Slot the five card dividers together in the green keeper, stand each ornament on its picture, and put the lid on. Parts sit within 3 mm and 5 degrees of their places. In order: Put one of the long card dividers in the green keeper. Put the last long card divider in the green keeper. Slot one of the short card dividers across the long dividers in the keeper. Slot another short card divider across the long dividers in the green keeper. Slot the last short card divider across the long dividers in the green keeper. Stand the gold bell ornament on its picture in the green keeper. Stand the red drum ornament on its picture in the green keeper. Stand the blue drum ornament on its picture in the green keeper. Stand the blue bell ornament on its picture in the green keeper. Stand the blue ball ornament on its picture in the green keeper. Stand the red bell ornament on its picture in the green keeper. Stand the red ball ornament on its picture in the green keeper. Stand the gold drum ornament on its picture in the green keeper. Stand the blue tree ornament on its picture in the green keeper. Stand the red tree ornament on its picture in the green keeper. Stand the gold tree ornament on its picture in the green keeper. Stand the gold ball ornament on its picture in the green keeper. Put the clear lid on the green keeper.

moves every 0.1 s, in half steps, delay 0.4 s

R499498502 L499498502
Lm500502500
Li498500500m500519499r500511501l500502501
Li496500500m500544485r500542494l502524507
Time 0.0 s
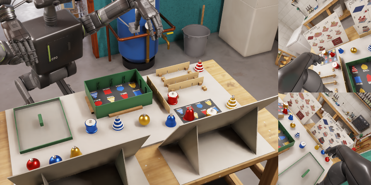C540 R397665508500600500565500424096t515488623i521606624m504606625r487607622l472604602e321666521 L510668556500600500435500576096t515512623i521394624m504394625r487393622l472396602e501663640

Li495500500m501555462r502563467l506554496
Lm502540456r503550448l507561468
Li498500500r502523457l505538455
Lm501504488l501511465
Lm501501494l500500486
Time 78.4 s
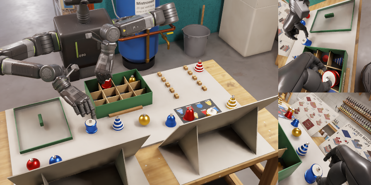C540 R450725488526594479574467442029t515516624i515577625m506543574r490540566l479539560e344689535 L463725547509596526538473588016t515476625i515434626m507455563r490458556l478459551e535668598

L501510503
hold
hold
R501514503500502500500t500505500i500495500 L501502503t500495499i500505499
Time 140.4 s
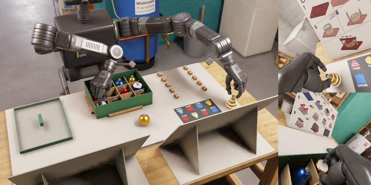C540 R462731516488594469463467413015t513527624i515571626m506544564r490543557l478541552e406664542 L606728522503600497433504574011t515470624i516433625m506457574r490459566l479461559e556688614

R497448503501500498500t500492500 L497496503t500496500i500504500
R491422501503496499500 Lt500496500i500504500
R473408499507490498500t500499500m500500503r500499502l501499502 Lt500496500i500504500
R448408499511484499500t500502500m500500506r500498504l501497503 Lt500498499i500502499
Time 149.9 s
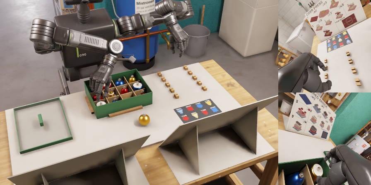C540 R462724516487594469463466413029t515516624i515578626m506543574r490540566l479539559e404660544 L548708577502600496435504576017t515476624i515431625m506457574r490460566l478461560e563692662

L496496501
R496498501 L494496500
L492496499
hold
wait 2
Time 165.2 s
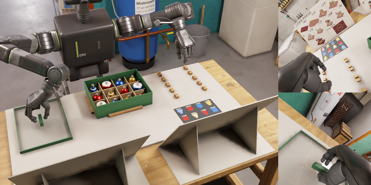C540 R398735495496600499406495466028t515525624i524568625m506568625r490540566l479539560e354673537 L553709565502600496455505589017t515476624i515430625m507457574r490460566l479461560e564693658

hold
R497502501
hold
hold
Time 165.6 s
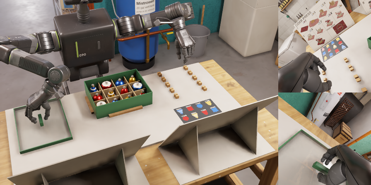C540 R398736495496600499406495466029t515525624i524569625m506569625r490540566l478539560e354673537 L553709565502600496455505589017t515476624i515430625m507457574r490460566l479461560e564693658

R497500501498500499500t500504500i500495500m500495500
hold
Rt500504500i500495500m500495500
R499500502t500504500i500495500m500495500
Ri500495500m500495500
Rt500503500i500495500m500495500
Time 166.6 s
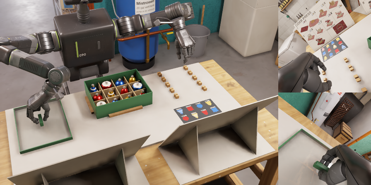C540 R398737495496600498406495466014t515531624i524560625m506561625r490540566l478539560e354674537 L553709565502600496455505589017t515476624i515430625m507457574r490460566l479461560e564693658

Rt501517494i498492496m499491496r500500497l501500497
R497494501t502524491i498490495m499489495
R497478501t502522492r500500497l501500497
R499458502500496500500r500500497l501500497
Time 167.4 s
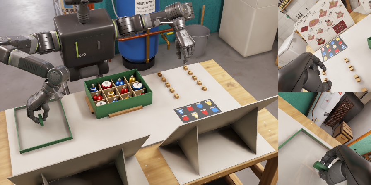C540 R398736495496600498406496466008t515533624i524557625m506558625r490540563l479539557e354673537 L553709565502600496455505589017t515476624i515430625m507457574r490460566l479461560e564693658

R558434536496458501500r500501498l500501498e515464520
R566452541498458499500e520472511 Le495494503
R572468545498458499500e525476508
R572478545498460499500r499501499l500501499
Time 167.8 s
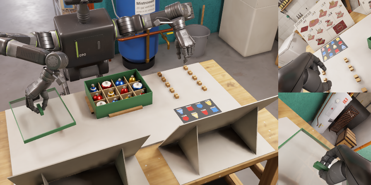C540 R400721497497600497413496451008t515534624i524557625m506558625r490540559l479539554e352667541 L553709565502600496455505589017t515476624i515430625m507457574r490460566l479461560e564693658

R572488545498458499500
R572494545496458499500
R570496544496458499500t503521492r500501499l500501499
R570498544498458499500
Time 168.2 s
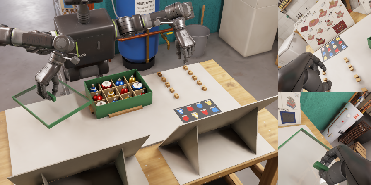C540 R413711504498600494430494429008t515534624i524557625m506558625r490541558l479540552e355661544 L553709565502600496455505589017t515476624i515430625m507457574r490460566l479461560e564692658

R572498545498458499500e532488500
R570498544498460499500e534488501
R570496544496458499500e534490501
R572496545496458499500e535494497
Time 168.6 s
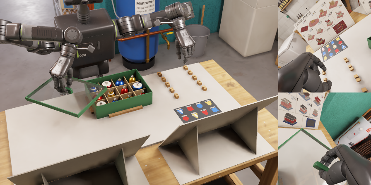C540 R430710514500600491456492410008t515534624i524557625m506558625r490542556l478542551e362658544 L553709565502600496455505589017t515476624i515430625m507457574r490460566l479461560e564692658

R573498545498458499500e539494498
R575498548498458499500
R580498550499458497500
R582498550497458497500
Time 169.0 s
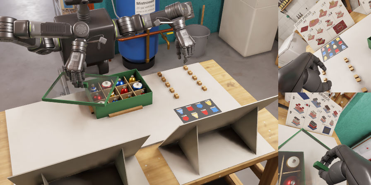C540 R443710521502599490480491402008t515534624i524557625m506558625r490542556l478542551e368656544 L553709565502600496455505589017t515476624i515430625m507457574r490460566l479461560e564692658

R577502547498462499500
R570504544498466499500
R550510533498478499500
R529512520499486497500
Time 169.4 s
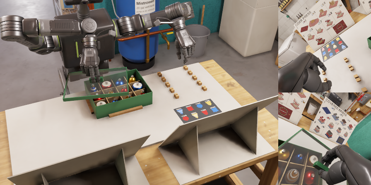C540 R461710532506599490512489401008t515534624i524557625m506558625r490542556l478542551e379656543 L553709565502600496455505589017t515476624i515430625m507457574r490460566l479461560e564692658

R508508509
R499502502
hold
hold
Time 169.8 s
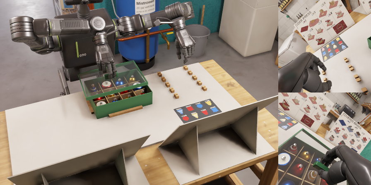C540 R474712539508599489531487406008t515534624i524557625m506558625r490542556l478542551e387657543 L553709565502600496455505589017t515476624i515430625m507457574r490460566l479461560e564692658

hold
R500506500499498502500e504498501
R500516500499496502500e506502500
R500522500499496502500
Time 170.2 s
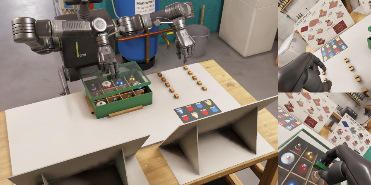C540 R474713540509599490533487406008t516534624i524557625m506558625r490542556l478542551e387657542 L553709565502600496455505589017t515476624i515430625m507457574r490460566l479461560e564692658

R500520500
R503512497
R508506496
R510502495
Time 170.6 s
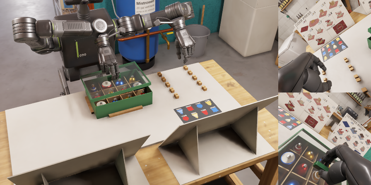C540 R475715539508599490535487407008t516534624i524557625m506558625r490542556l478542551e387658542 L553709565502600496455505589017t515476624i515430625m507457574r490460566l479461560e564692658

R510500495
R508502496501500503500
R505504497503500505500
R501508496506500506500
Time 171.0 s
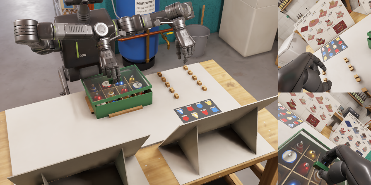C540 R476718539508599490535488407008t516534624i524557625m506558625r490542556l478542551e389659542 L553709565502600496455505589017t515476624i515430625m507457574r490460566l479461560e564692658

R501510498506500506500
R501510498506500506500
R498508499504500506500
R497506501503500503500
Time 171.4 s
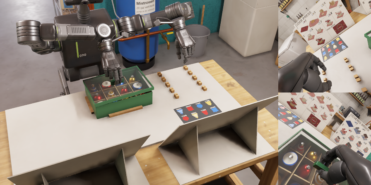C540 R478719538506599491535489407008t516534624i524557625m506558625r490542556l478542551e391659541 L553709565502600496455505589017t515476624i515430625m507457574r490460566l479461560e564692658

R497504501501500503500
R497502501t501521492i497489496m500490495r500501500
hold
hold
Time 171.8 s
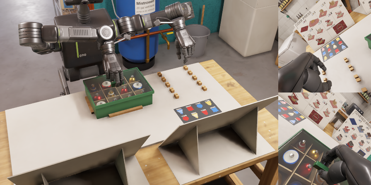C540 R478722537502600495536495407008t516534624i524557625m506558625r490542556l478542551e393661540 L553709565502600496455505589017t515476624i515430625m507457574r490460566l479461560e564692658

Rt501516495i499492497m500492497
Rt500505499i500497499m500497499
Rt500499500i500501500m500501500
Rt500499500i500502500m499501500
Rt500499500i500502500m499502500
R497496501t500498500i500502500m500502500
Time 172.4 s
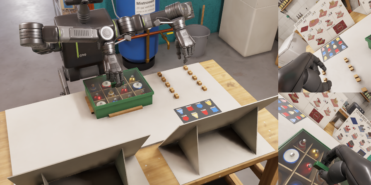C540 R478722537501600495536496407009t515533624i523557625m507558625r490543556l478542551e393661540 L553709565502600496455505589017t515476624i515430625m507457574r490460566l479461560e564692658

R497482501t500494500i500506500m500507500r500499501l500499501
R494464500t500491500i500509500m500509500r500500503l501497503
R480440498500502500500t500495500r500498506l500499504
R460426493501506498500r500499503l500499503
R432432484501510498500r500497504l501500505
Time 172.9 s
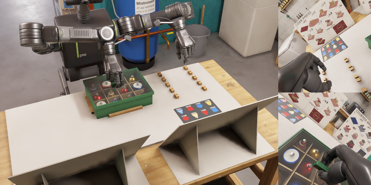C540 R478723537500600496536496407013t515531624i523560625m506560625r490543556l478542551e393661540 L553709565502600496455505589017t515476624i515430625m507457574r490460566l479461560e564692658

R408450478500510500500r500498503l501499504e415486508
R395472474500512500500r500499503l501500504e407494507
R391482474500512500500r500500502l500500502
R389492474500512500500
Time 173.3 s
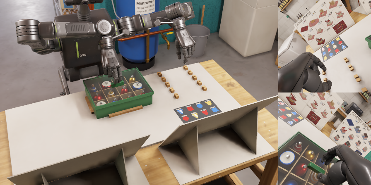C540 R474711536501600496533496406029t515524624i523569625m506569625r490541561l478540555e385657542 L553709565502600496455505589017t515476624i515430625m507457574r490460566l479461560e564692658

R389496474500512500500r500501501
R387498471500514500500r500501501
R389498472500514500500e403532519
R389498474499512502500e403536525
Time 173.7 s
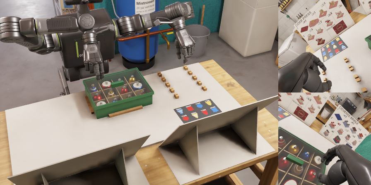C540 R453706531501600496526496404029t515524624i523569625m506569625r490539565l479539559e365658543 L553709565502600496455505589017t515476624i515430625m507457574r490460566l479461560e564692658

R389498474499512502500e406542528
R391500474500512500500e410550529
R389502472500512500500e413556532
R396504476500510500500e421556535
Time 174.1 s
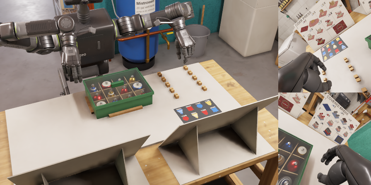C540 R435706526501600496518496402029t515524624i523569625m506569625r490540566l479539559e350663545 L553709565502600496455505589017t515476624i515430625m507457574r490460566l479461560e564692658

R412506479499508502500
R439510486
R466514493500504500500
R488510498500502500500
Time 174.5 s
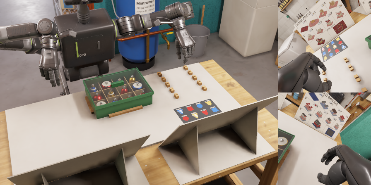C540 R410706520501600496509496401029t515524624i523569625m506569625r490540566l479539559e328676553 L553709565502600496455505589017t515476624i515430625m507457574r490460566l479461560e564692658

hold
R499498502
hold
hold
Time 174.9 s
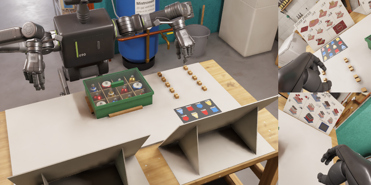C540 R400708517501600495506495400029t515524624i523569625m506569625r490540566l479539559e322682556 L553709565502600496455505589017t515476624i515430625m507457574r490460566l479461560e564692658

hold
hold
hold
hold
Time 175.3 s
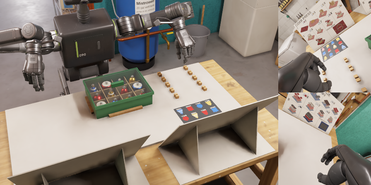C540 R400709517500600495506495400029t515524624i523569625m506569625r490540566l479539559e322682556 L553709565502600496455505589017t515476624i515430625m507457574r490460566l479461560e564692658

hold
hold
hold
hold
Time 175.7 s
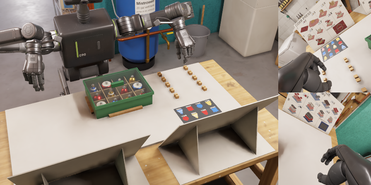C540 R400709517500600495506495400029t515524624i523569625m506569625r490540566l479539559e322682556 L553709565502600496455505589017t515476624i515430625m507457574r490460566l479461560e564692658

done
